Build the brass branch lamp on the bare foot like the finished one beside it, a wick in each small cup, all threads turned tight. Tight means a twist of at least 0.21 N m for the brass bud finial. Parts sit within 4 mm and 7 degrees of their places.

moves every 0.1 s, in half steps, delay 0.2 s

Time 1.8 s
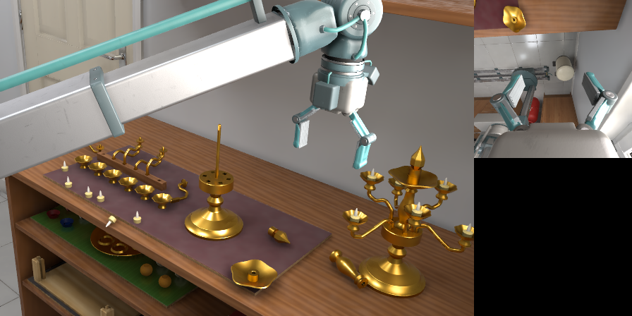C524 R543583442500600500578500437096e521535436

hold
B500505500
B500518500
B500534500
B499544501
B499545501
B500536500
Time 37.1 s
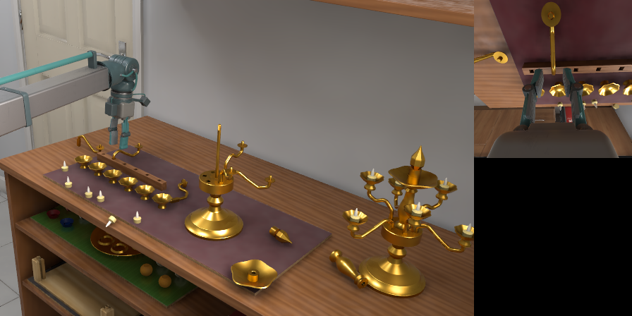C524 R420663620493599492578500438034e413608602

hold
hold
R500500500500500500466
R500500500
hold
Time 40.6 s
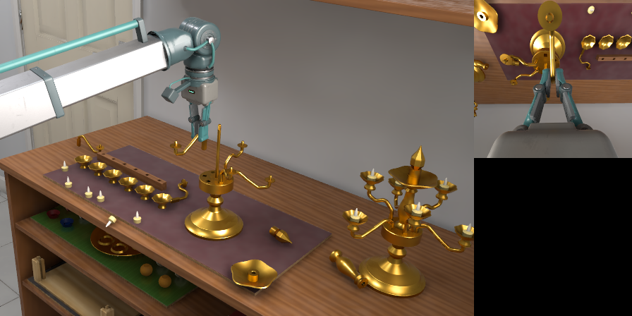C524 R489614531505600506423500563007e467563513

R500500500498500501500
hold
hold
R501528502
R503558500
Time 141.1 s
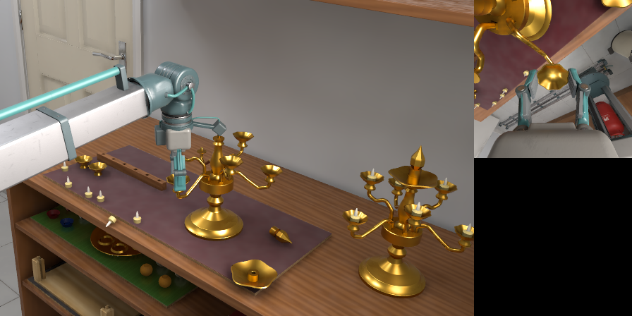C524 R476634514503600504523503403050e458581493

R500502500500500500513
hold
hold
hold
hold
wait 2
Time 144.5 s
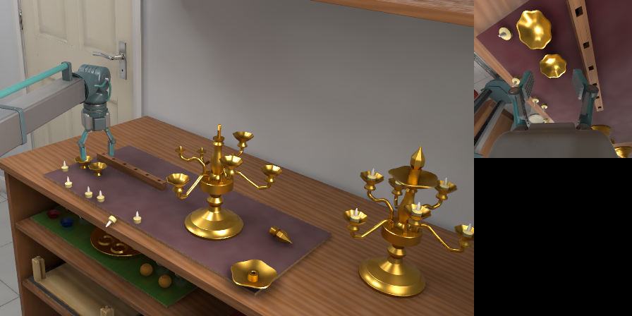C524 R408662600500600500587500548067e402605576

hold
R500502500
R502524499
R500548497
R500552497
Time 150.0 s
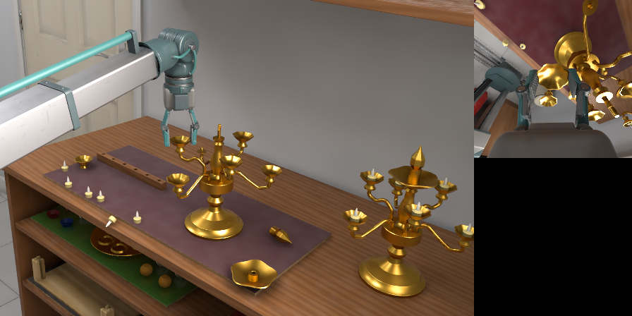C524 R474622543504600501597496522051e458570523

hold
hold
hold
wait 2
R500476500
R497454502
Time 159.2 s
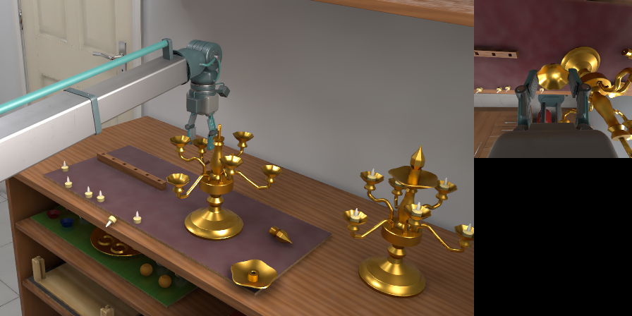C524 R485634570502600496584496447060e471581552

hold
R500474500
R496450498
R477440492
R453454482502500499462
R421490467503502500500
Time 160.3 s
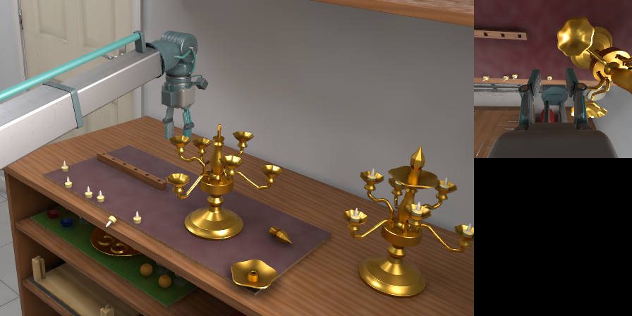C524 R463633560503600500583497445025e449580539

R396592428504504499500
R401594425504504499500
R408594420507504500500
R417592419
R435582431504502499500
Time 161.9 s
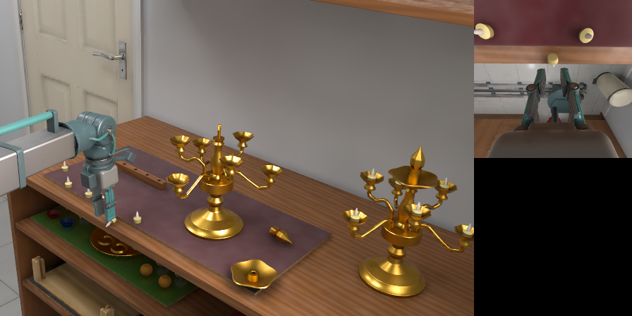C524 R430673533504600506582500442026e417616507

hold
hold
R500500500500500500482
hold
hold
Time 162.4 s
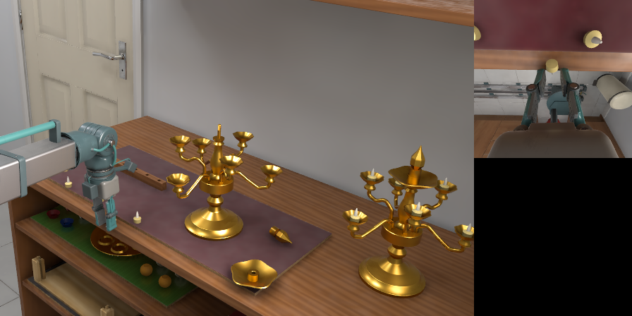C524 R430677533504600506582500443026e417618507

hold
hold
R500500500500500500497
hold
hold
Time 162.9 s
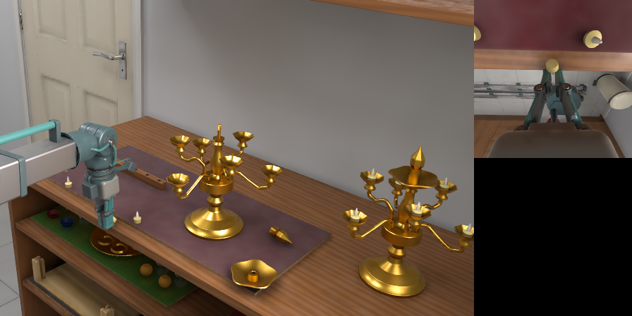C524 R430677533504600506582500443006e417618507

hold
hold
R500476500499484491500
R501450502498466480500
R504436502494440463500
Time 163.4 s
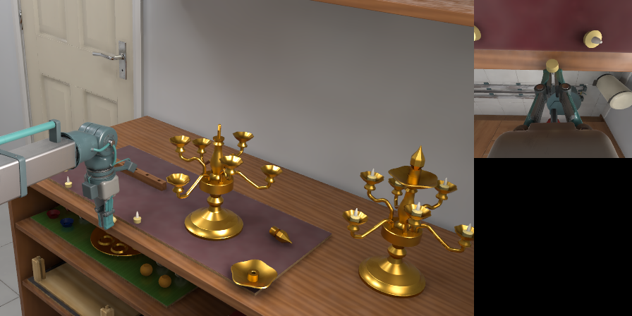C524 R430676533504600506582500443005e416618507

R508438504486418449500
R511442509478406440500
R515444514470404436500
R520446518460406435500
R523452523451410434500
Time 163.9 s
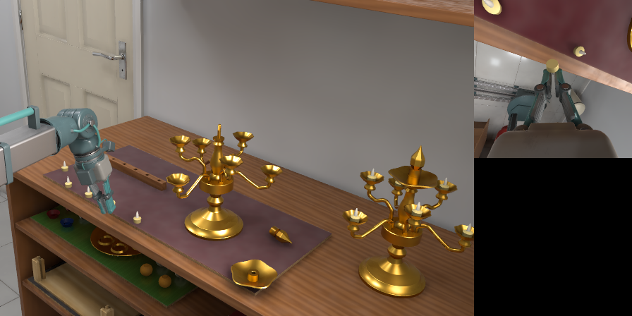C524 R432663534534594507594466495005e402609507

R531460530443414432500
R535472536436420433500
R537486540429428433500
R539500541423434432500
R536514541416442432500
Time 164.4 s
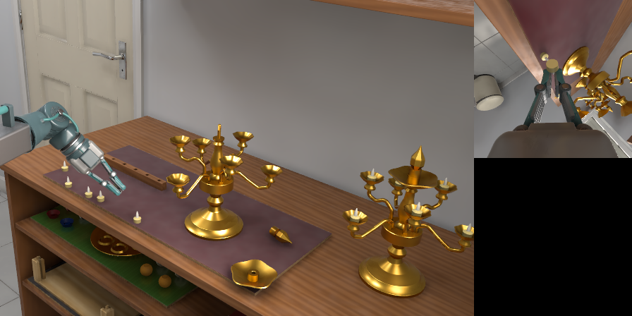C524 R438654540572569509546443568005e390615512

R532522536415452435500
R526532531427464444500
R519536523443476457500
R511528512466486475500
R505514504485494489500
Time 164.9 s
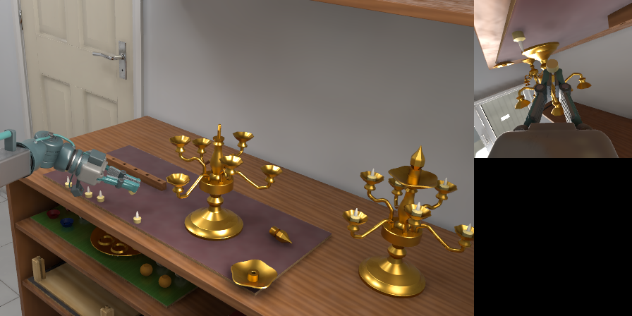C524 R446659549594531510492493599005e386637519

hold
hold
hold
R500516500
R500534500
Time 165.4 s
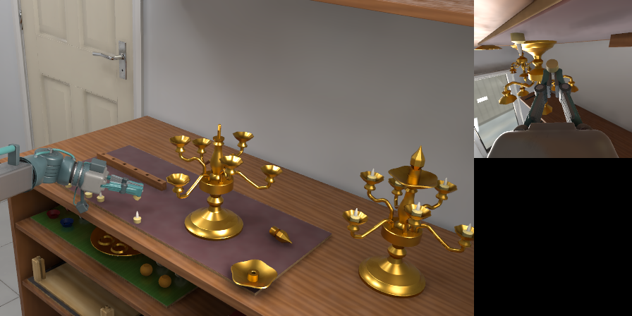C524 R447661549596527511489500599005e386640519

R501544502500502500500
R501540502
R500530500
R499520498
hold
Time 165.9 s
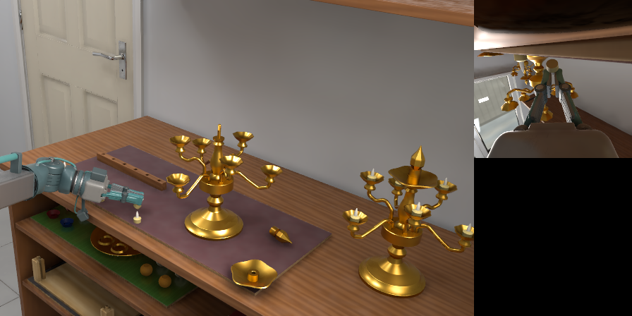C524 R447669549596527510490500599005e387647520

R500504500
hold
hold
R500500500500500500514
hold
hold
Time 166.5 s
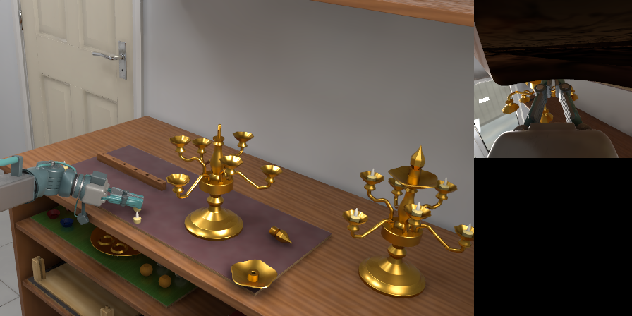C524 R447670549596527510490500599008e386648520

hold
hold
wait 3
R503476500512504511500
R504454499529510524500
R510440500553524544500
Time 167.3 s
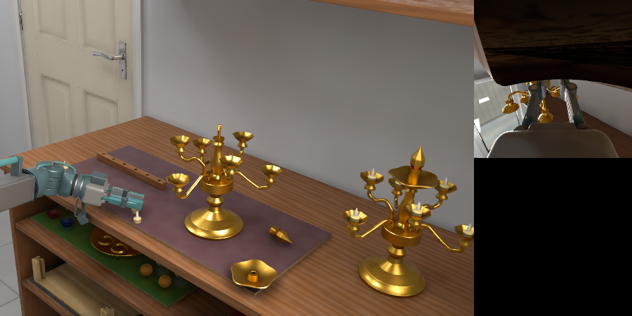C524 R447670549596527510490499599020e387647520

R514446500570536558503
R521450502580550569500
R527454501579560572500
R528454502572570572500
R528458502564574570500
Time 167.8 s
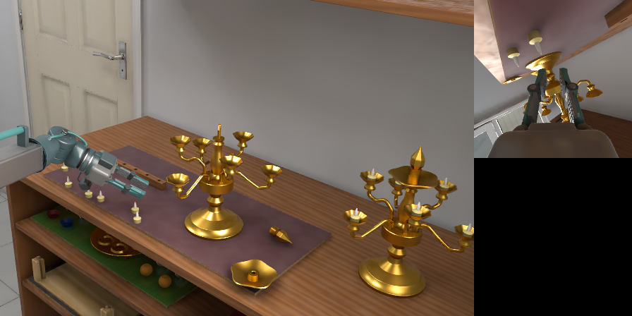C524 R450658549581559508523456587023e399620521

R519464503551570562500
R506474501539564553500
R483496500531570551500
R464518498527580557500
R460536499524592562500
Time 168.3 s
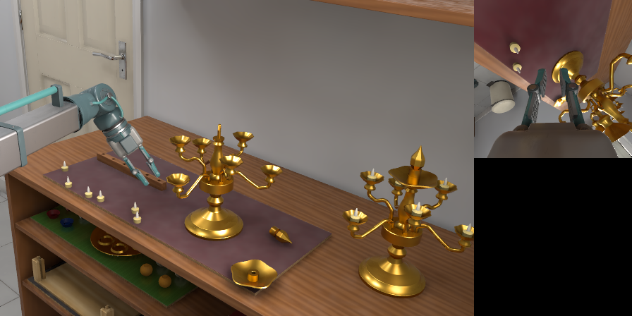C524 R453650549544590504585457530023e418600524

R462546498517596563500
R473552499509582552500
R483548500503560539500
R490532500500534522500
R497516500
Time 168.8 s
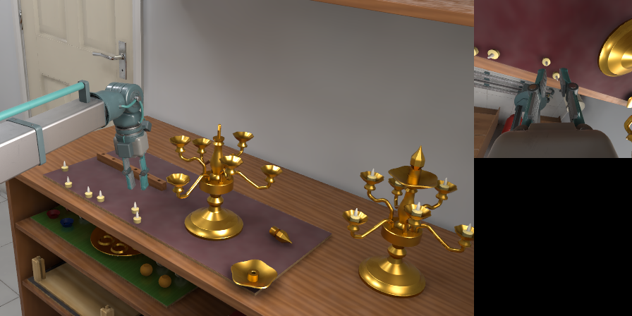C524 R446659549507600501595494469023e432604527

hold
hold
hold
R499526498
R498550497
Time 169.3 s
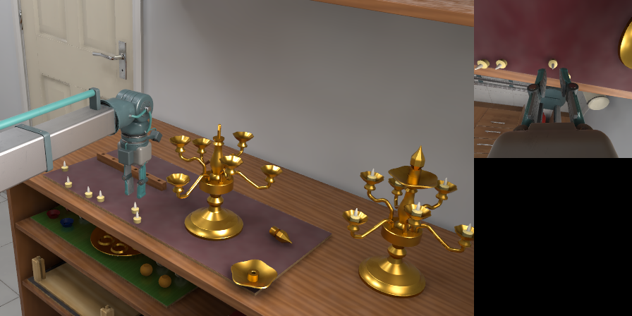C524 R446662549500600500591500459023e434605527

R499556498
R500540500
R500520500
hold
hold
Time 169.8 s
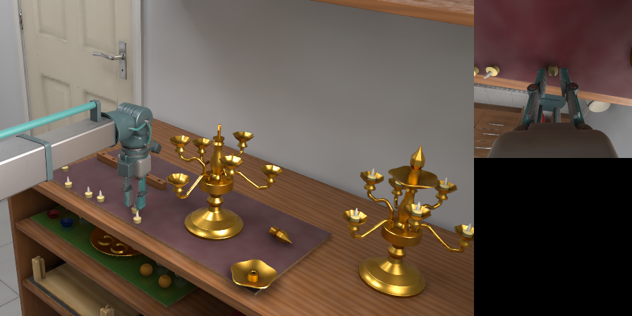C524 R445671549500600500591500459023e433613527

R500500500500500500484
hold
hold
hold
hold
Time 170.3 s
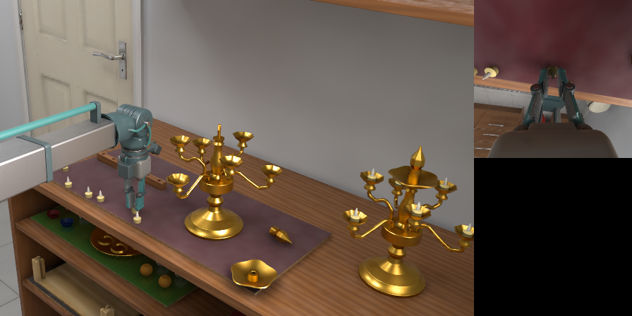C524 R445671549500600500591500459006e433613527

hold
R500468500
R500434503
R502392506
R502370510
R509356516
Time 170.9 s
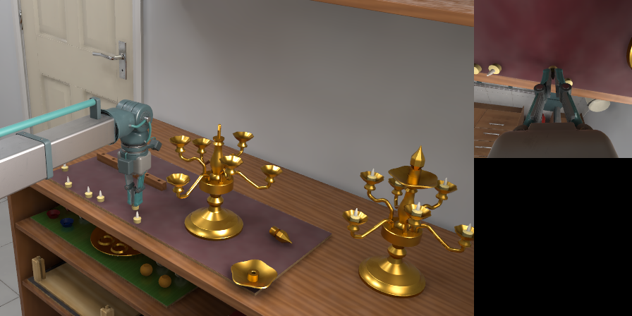C524 R445664549500600500591500459006e434605527

R517352520
R529352521498500501500
R541356520500500503500
R556362514
R573370510
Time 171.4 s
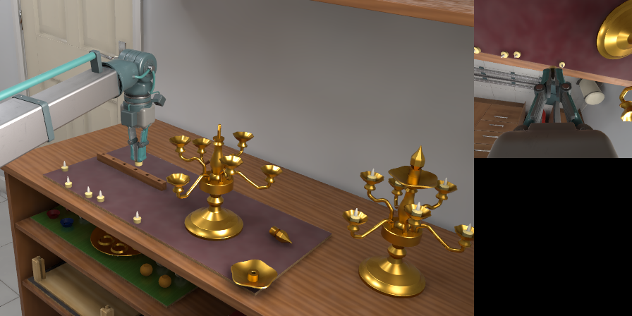C524 R449631553500600500591500459006e438576532

R594384502
R611402495500502503500
R625424483
R637444475
R642468466
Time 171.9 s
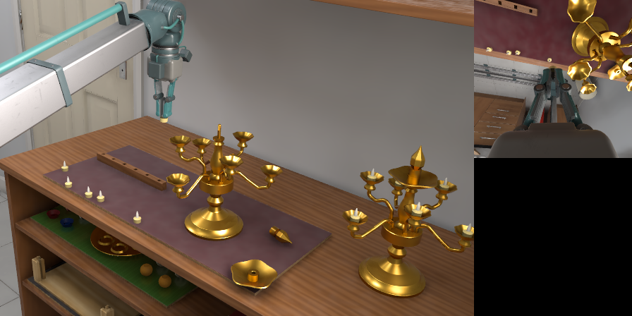C524 R471603553498600500591502459006e459553533

R645488462501500502500
R643506456
R642522455
R638538453500502500500
R630554453
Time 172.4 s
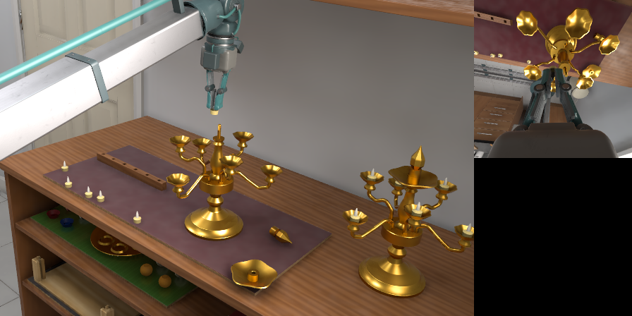C524 R500600546497600501591503458006e489550526

R617570455
R598582458500500500500
R568576472
R536560485
R513534494500500500500
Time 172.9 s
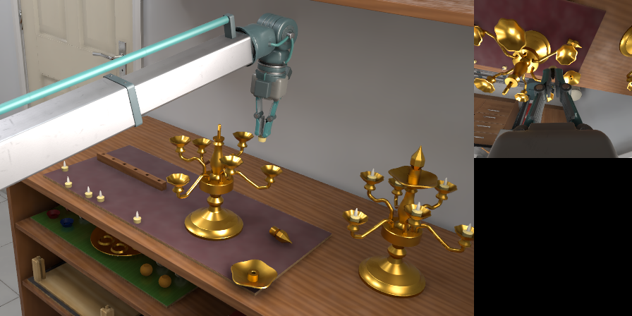C524 R528616535496600501591504458006e512564518

R503516498
hold
hold
hold
R500518500
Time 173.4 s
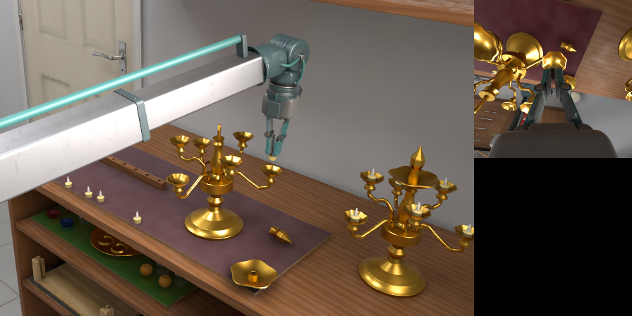C524 R530620534496600501591504458006e514568517

R500534500
R500540500
R500534500
R500528500
R500526500
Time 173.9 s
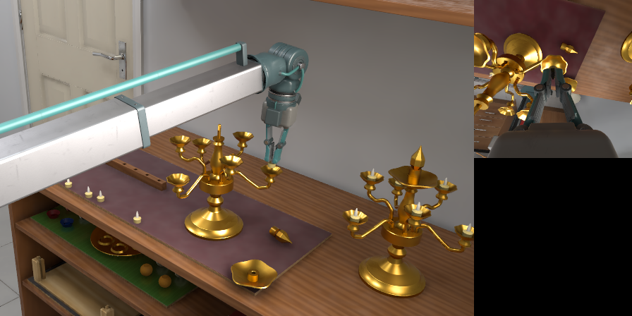C524 R530626534496600501591504458006e514573517

R500518500
hold
hold
hold
R500500500500500500516
hold
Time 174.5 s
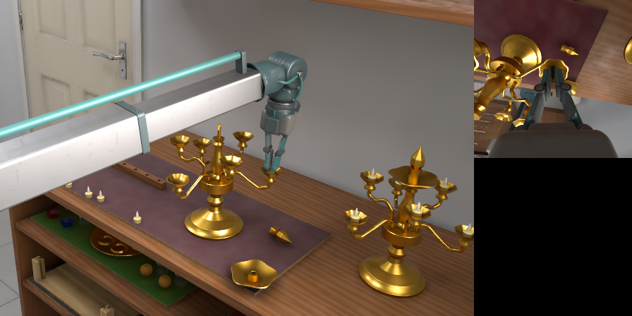C524 R530630534496600501591504458006e514576517

hold
hold
hold
hold
hold
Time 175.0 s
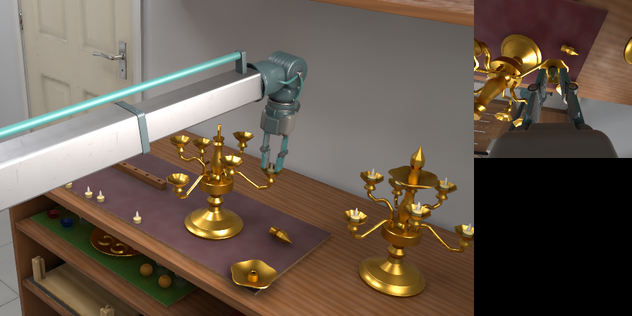C524 R530630534496600501591504458022e514576517

hold
R498470501
R493436500
R473402497500504500500
R449390489500506500500
R416400485499508498500
R390422482499508498500
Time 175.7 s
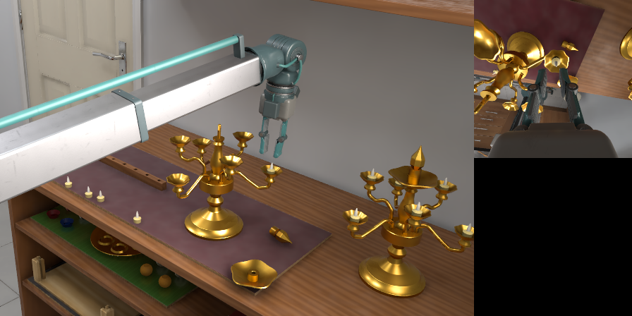C524 R526615534496600501590504456022e510563517

R370458481499508498500
R358484482499508498500
R356512483499510498500
R358528485500510500500
R362546487500510500500
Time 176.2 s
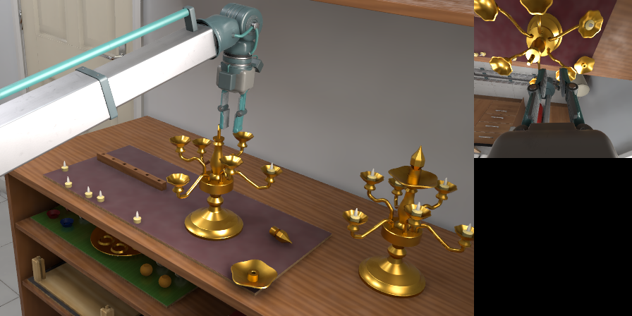C524 R494606529498600501586502450022e482555512

R367558491500508500500
R372570494499508498500
R380580499499508498500
R387592503500508500500
R395602510500508500500
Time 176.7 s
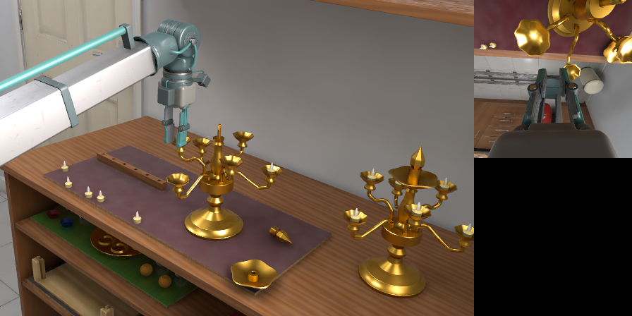C524 R467619528499600500583501444022e453568508

R409612517500510500500
R426620523500510500500
R451628532500508500500
R475630537500506500500
R495610535500504500500
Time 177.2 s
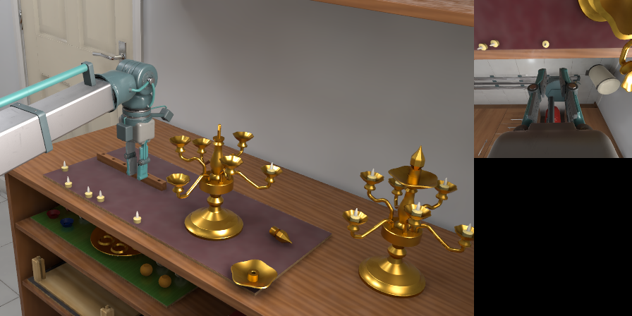C524 R448645532500600500579500439022e436591511

R508584529
R509548516
hold
hold
hold
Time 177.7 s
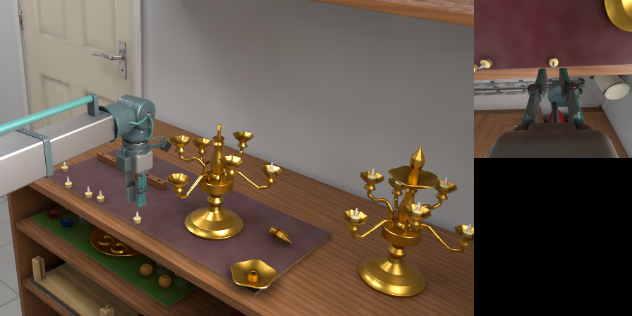C524 R448662537500600500578500437022e436606516

R502524499
R502548499
R502554499
R502538499
R500518500
R500506500
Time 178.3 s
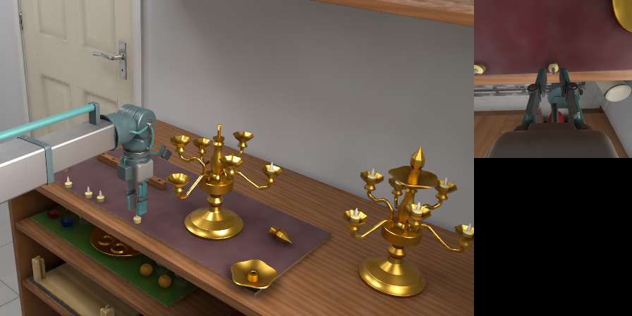C524 R449670537500600500578500437022e436612516

hold
R500500500500502500485
hold
hold
hold
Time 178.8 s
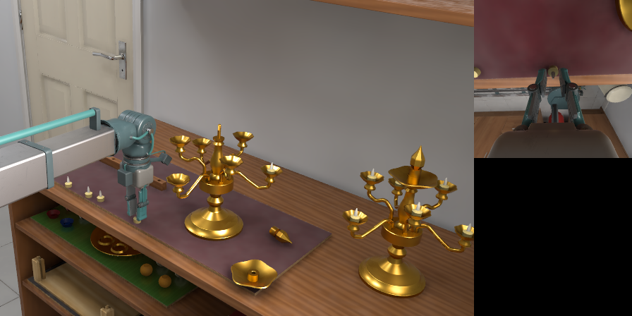C524 R449671537500600500578500437017e436613516

hold
hold
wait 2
R498468501
R493430505
R486388515
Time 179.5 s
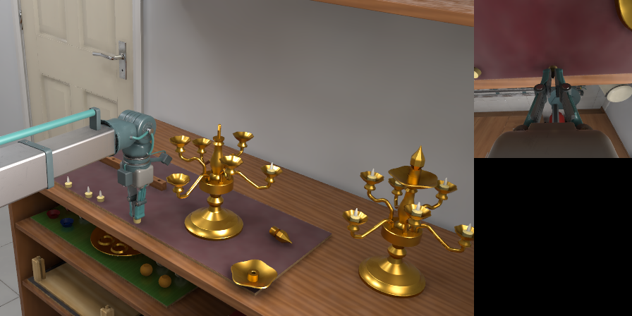C524 R449669537500600500577500437006e436612516

R478366528
R479356544
R487356555
R515362560498500501500
R546370563
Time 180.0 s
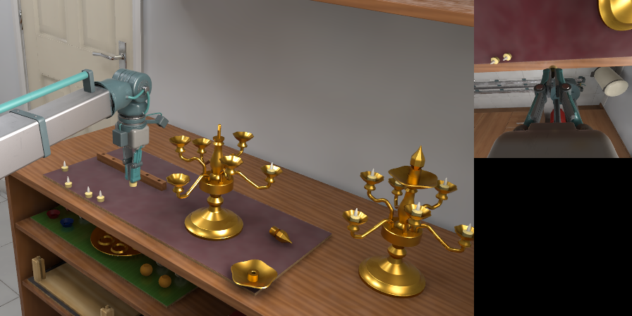C524 R445641544500600500577500437006e433587522

R583388556497500502500
R612408549
R634428535
R646444527498502501500
R654456517
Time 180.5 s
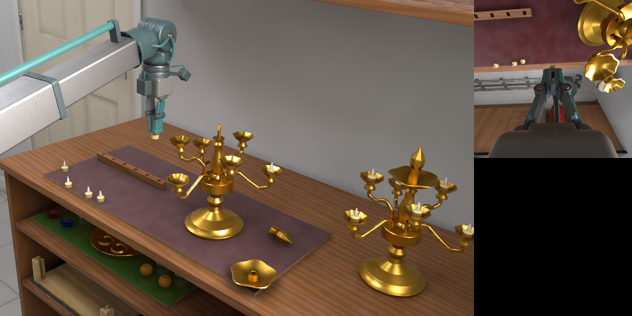C524 R464616556499600499577500437006e452565536

R656466513498502501500
R658474507
R654482500498500501500
R633490498
R603498497
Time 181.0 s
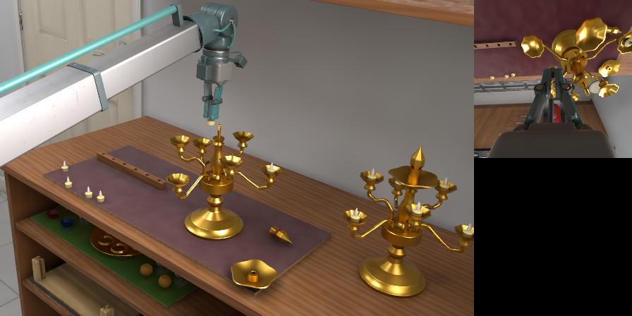C524 R499609558497600497577500436006e485558541

R559502498
R526502499
hold
hold
hold
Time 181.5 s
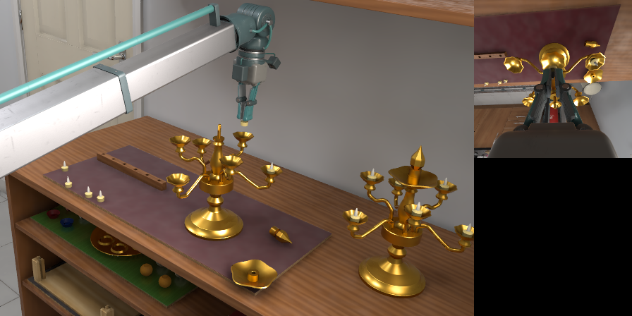C524 R512608558497600497577500436006e498557541

hold
R500518500
R502536499
R502542499
R500536500
R499528498
R499524498
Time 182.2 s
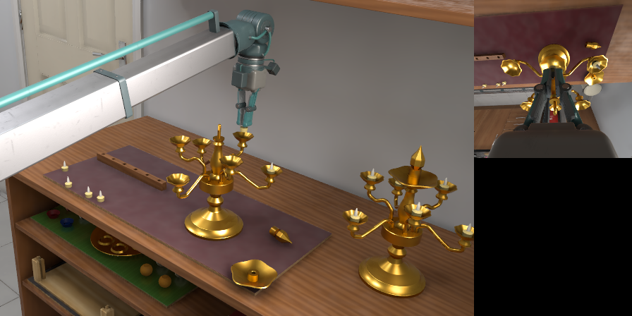C524 R512615558497600497577500436006e498563541

R500518500
hold
hold
R500502500500500500516
hold
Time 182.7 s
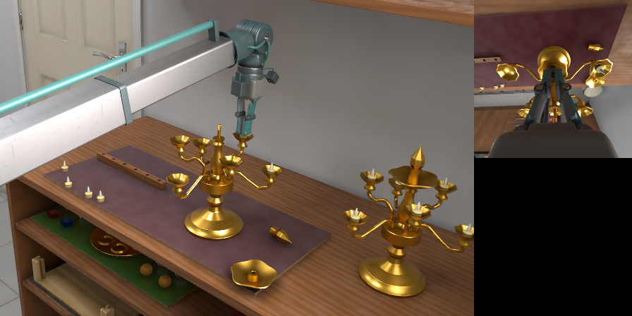C524 R512618558497600497577500436006e498566541

hold
hold
hold
hold
R496472501
